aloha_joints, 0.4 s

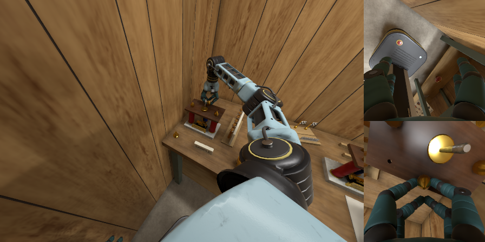R joints 56 69 -40 61 -109 100 123, 462 -590 933, 0 0 -100, 74 67 0, 18, tips 19 -17 130, 19 17 131, -19 5 128, -19 -6 128. L joints -42 12 0 132 -150 81 -40, 240 170 709, 11 -37 -92, 67 -65 34, 112, tips 19 66 131, 19 -66 131, -19 -66 131, -19 66 131. Torso joints 672. Base. Head -42 45. Camera 113 -57 1375, 53 -47 -71, -67 -74 0
[-0.728, 0.204, 0.000, 2.308, -2.620, 1.409, -0.699, 1.00, 0.019, 0.066, 0.131, 0.019, -0.066, 0.131, -0.019, -0.066, 0.131, -0.019, 0.066, 0.131, 0.976, 1.208, -0.697, 1.065, -1.898, 1.737, 2.147, 0.16, 0.019, -0.017, 0.130, 0.019, 0.017, 0.131, -0.019, 0.005, 0.128, -0.019, -0.006, 0.128, 0.672, 0.000, 0.000, 0.000, -0.731, 0.784]

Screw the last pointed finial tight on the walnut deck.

[-0.728, 0.204, 0.001, 2.307, -2.619, 1.409, -0.700, 1.00, 0.019, 0.066, 0.131, 0.019, -0.066, 0.131, -0.019, -0.066, 0.131, -0.019, 0.066, 0.131, 0.917, 1.246, -0.654, 1.105, -1.877, 1.734, 2.784, 0.03, 0.019, -0.002, 0.125, 0.019, -0.006, 0.121, -0.019, -0.009, 0.121, -0.019, 0.008, 0.121, 0.672, 0.000, 0.000, 0.000, -0.732, 0.783]
